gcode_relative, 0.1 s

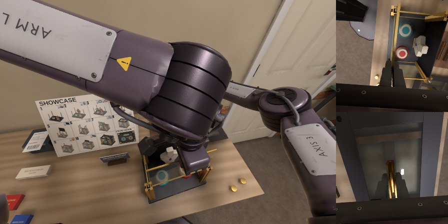R 642 -200 41, 0 0 -100, 25 -97 0, 14. L 282 -31 293, 0 0 -100, 94 34 0, 2. Base. Head 3 46. Camera 137 4 640, 69 4 -72, 5 -100 0

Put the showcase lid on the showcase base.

T1 G91 G1 X-0.2 Y-0.3 Z0.1 A0.0 B0.0 C0.0 S7.2
T2 G91 G1 X0.2 Y-0.5 Z-12.9 A0.0 B0.0 C0.0 S0.2
